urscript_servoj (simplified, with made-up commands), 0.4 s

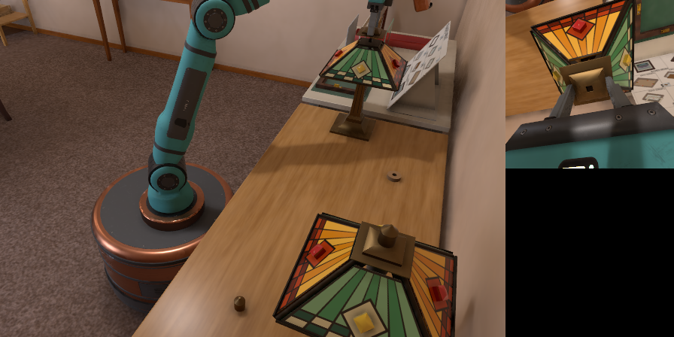R joints -55 15 63 -1 101 36, 485 598 387, 1 0 -100, -31 95 -1, 57. Base. Camera 1061 -620 809, -53 58 -62, 74 68 1
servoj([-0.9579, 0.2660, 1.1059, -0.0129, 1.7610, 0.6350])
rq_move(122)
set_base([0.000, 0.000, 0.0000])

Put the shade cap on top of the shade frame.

servoj([-0.9583, 0.2532, 1.1693, -0.0145, 1.7100, 0.6348])
rq_move(145)
set_base([0.000, 0.000, 0.0001])
